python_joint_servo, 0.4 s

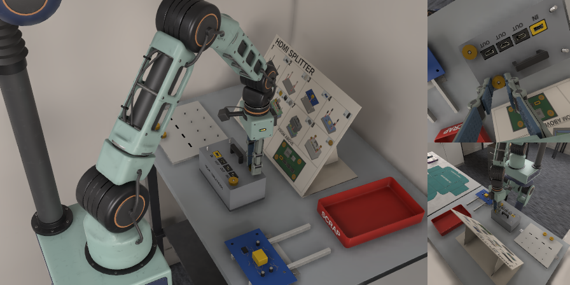R joints -18 31 6 110 -5 40 38, 458 182 960, 1 0 -100, 18 98 0, 25. Torso joints 421. Base. Camera -137 -770 1970, 34 69 -64, 89 -45 0
arm.servo_j([-0.315, 0.538, 0.110, 1.912, -0.092, 0.690, 0.666])
arm.gripper.move(0.025)
torso.move(0.421)
base.move(0.000, 0.000, 0.000)

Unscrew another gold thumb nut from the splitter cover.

arm.servo_j([-0.124, 0.559, 0.345, 1.915, -0.273, 0.706, -0.145])
arm.gripper.move(0.019)
